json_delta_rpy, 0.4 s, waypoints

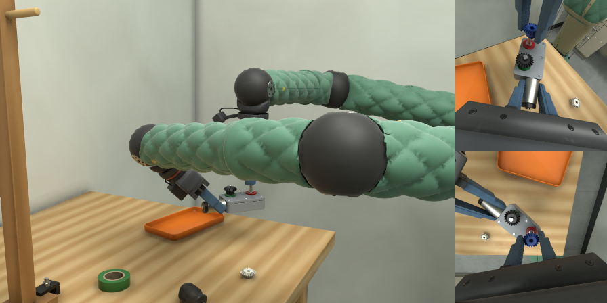R 744 102 152, 0 1 -100, 7 -100 -1, 30. L 805 175 102, -57 -42 -70, -59 80 0, 26. Camera 493 1253 478, 25 -94 -22, -96 -26 1

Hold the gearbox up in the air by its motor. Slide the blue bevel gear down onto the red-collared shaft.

{"right": {"position": {"x": 0.5, "y": 0.1, "z": -2.6}, "grip": 0.00}, "left": {"position": {"x": 0.1, "y": 0.2, "z": 0.9}, "rotation": {"roll": -0.3, "pitch": 0.3, "yaw": 0.0}, "grip": 0.00}}
